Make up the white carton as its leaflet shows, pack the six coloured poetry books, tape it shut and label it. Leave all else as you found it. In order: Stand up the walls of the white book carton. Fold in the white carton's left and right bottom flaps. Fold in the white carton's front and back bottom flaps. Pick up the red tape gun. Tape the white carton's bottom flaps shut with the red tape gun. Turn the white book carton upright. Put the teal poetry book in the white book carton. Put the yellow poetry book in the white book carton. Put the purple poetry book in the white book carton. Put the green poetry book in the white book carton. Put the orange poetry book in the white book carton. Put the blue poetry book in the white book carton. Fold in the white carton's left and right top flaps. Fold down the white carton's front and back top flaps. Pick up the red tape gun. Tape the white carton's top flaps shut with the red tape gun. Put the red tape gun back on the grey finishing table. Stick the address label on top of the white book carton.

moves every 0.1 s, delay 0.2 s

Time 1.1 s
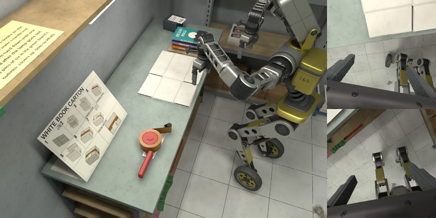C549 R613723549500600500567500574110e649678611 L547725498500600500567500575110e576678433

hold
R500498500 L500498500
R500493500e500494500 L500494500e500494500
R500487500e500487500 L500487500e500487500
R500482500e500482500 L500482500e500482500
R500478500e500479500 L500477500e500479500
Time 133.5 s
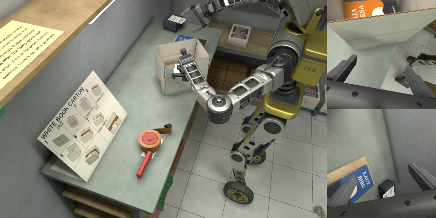C549 R538715611428564529441423524110e647672614 L527724497506587550599500489101e548675402

R518542544503499507500
R514545536502499506500
R510546526502499505500
R506540515502499504500
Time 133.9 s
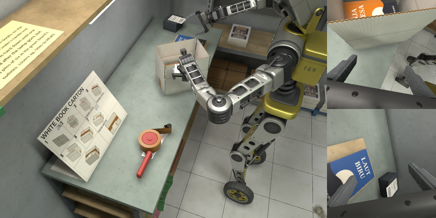C549 R546734631422555530449416520110e657680614 L527724497506587550599500489101e548675402

R503530507501500503500
R501516503
R500505501500500501500
hold
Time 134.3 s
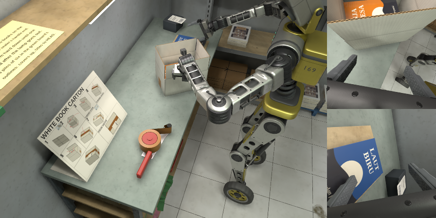C549 R548747635419551530453414518110e657690611 L527724497506587549599500489101e548675402

hold
R500506500
R501512501501501500500
R501512501
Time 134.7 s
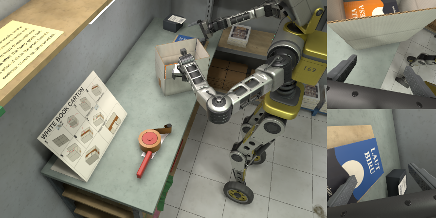C549 R548748635419550530453414518110e658690611 L527724497506587549599500489101e548675402

R501507499
R506504497
R514504494
R524504492
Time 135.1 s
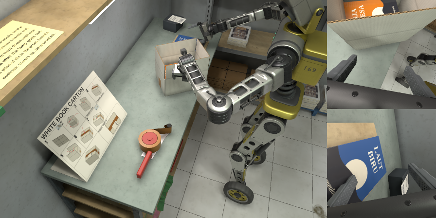C549 R548751635419549531454413517109e657693609 L527724497506587550599500489101e548675402

R531504490
R534504488
R534505488
R533506488
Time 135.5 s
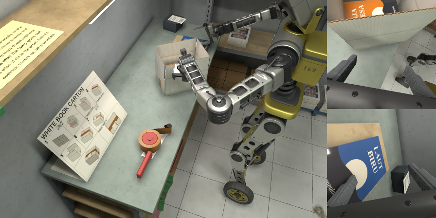C549 R561751631419549531454413517109e670693609 L527724497506587550599500489101e548675402

R532507488e524492498
R527508490e518491499
R519507493
R510499496
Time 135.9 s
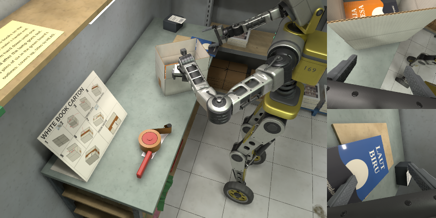C549 R574752626419549531454413517109e681689609 L527724497506587550599500489101e548675402

R507492497
R515489488500500501500
R528493476501500502500
R534496471501500502500
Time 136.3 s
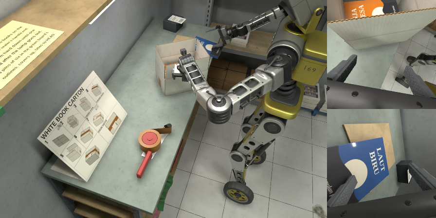C549 R579750623419550531454413518110e685685609 L527724497506587549599500489101e548675402

R531496473500500502500
R518498483500500502500
hold
R500500500
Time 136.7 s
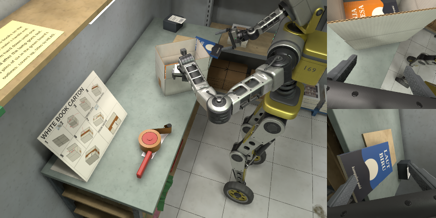C549 R591748612418547532456412517110e691679608 L527724497506587550599500489101e548675402

hold
R502503499
R508519494500503500500
R513536491500505499500
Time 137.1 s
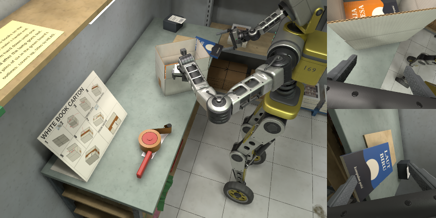C549 R591748612418547532456412517110e692678608 L527724497506587549599500489101e548675402

R506538495500504500500
R494532502
R480519508
R471506513
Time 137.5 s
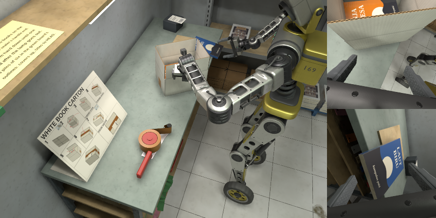C549 R594762609419547536457412519110e691687605 L527724497506587549599500489101e548675402

R473500512
R482499507
R492496503
R499492501500500499460
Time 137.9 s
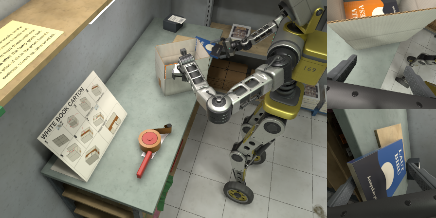C549 R583765614419547536457412519110e686696604 L527724497506587549599500489101e548675402

R503481499500500499460
R504471498500500500460
R504464498500500501460
R504464498500500500460
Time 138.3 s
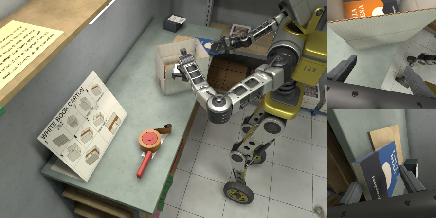C549 R583759614420548536456412519068e685694605 L527724497506587549599500489101e548675402

R503477499500500500467
hold
R501501499
hold
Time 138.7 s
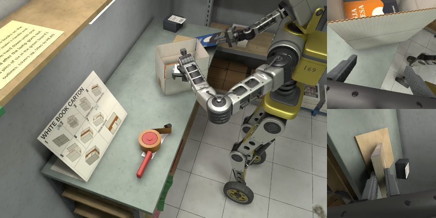C549 R584747614419547536457412519016e689683608 L527724497506587550599500489101e548675402

R498498500
R486480504500504499500
R471460509500509500500
R460451513501517501500e468516505
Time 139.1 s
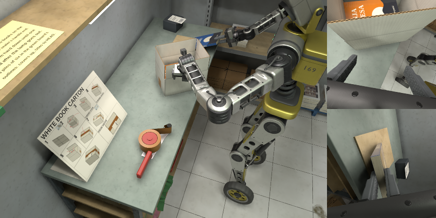C549 R584746614420548537457412520016e688683608 L527724497506587549599500489101e548675402

R459452511501521501500e454525503
R466447505501510501500e464509504
R475440500501495502500
R483435496501485502500
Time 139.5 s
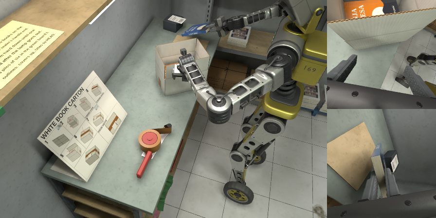C549 R567725618432549555462413530016e675690610 L527724497506587549599500489101e548675402

R486436490501479502500
R478441483501476502500
R468449475501477502500
R462460463501478502500
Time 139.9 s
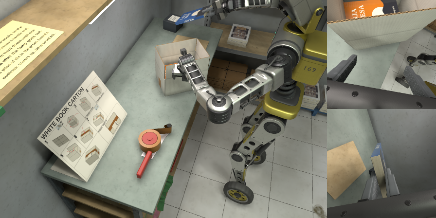C549 R557695614418548532456412518016e671679613 L527724497506587549599500489101e548675402

R463470453501479502500
R472480443501482501500
R483487437501485499500
R492492433501486498500
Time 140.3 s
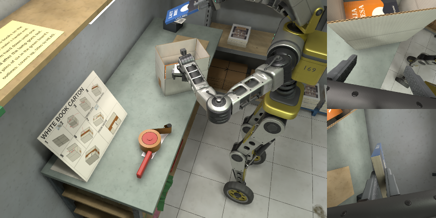C549 R543682598412547507453412505016e659679614 L527724497506587549599500489101e548675402

R496495432500487499500
R498496432500488499500
R498498433500488499500e465498488
R498505435500487498500
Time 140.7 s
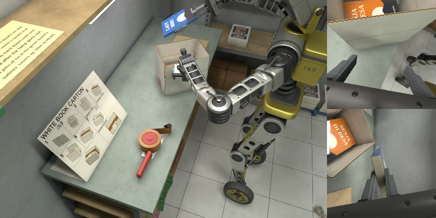C549 R539679568414551489450414494016e643680611 L527724497506587549599500489101e548675402

R499513441501488496500
R499510465501493497500
R500502489
hold
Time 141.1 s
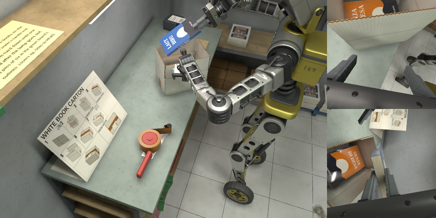C549 R538682540421556475446417484016e625680604 L527724497506587549599500489101e548675402

hold
R495522500501500498500
R490544500503500494500
R486550498503500491500
